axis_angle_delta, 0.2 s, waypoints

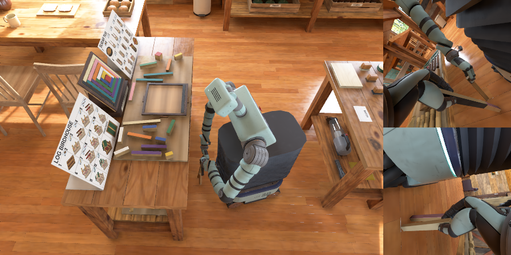R 319 -160 191, 46 23 -86, -21 97 15, 8, tips 12 29 104, 16 49 105, 3 50 105. L 350 -63 338, 12 -4 -99, -2 100 -5, 8, tips 12 -28 104, 17 -48 105, 3 -49 105. Base. Camera 654 821 2048, -15 -58 -80, -97 25 -1

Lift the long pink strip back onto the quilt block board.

right position: 0.0 0.0 0.0; gripper: 0.0; thumb: 0.2 1.9 -0.7; index: 0.1 -1.2 -0.5; middle: 0.1 -0.7 -0.3
left position: 0.0 -0.1 0.4; rotation: -0.57 0.82 -0.01 0.1; gripper: 0.0; thumb: 0.2 -2.1 -0.9; index: 0.0 1.1 -0.5; middle: 0.0 0.5 -0.2
base: 0.0 0.0 0.0
